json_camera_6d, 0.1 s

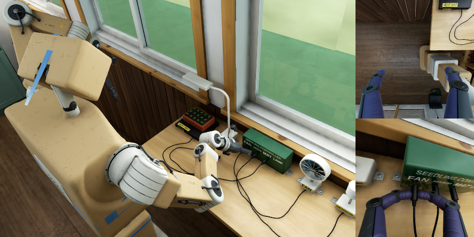R 295 139 1332, 72 24 66, 61 23 -75, 8, tips 0 -13 129, 0 12 130. L -312 -115 1342, 13 74 66, 70 41 -59, 126, tips 0 75 146, 0 -74 147. Base. Camera 1058, -13 -74 -66
{"right": {"position": [0.295, 0.139, 1.332], "rotation": [0.332, -0.943, -0.019, 0.614, 0.232, -0.755], "gripper": 0.008, "thumb": [0.000, -0.013, 0.129], "index": [0.000, 0.012, 0.130]}, "left": {"position": [-0.312, -0.115, 1.342], "rotation": [0.707, -0.536, 0.461, 0.695, 0.407, -0.592], "gripper": 0.126, "thumb": [0.000, 0.075, 0.146], "index": [0.000, -0.074, 0.147]}, "base": [0.000, 0.000, 0.000]}

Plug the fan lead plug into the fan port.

{"right": {"position": [0.299, 0.134, 1.334], "rotation": [0.331, -0.943, -0.022, 0.614, 0.233, -0.754], "gripper": 0.000, "thumb": [0.000, 0.002, 0.119], "index": [0.000, -0.011, 0.113]}, "left": {"position": [-0.311, -0.115, 1.342], "rotation": [0.707, -0.535, 0.462, 0.695, 0.408, -0.592], "gripper": 0.126, "thumb": [0.000, 0.075, 0.146], "index": [0.000, -0.074, 0.147]}, "base": [0.000, 0.000, 0.000]}
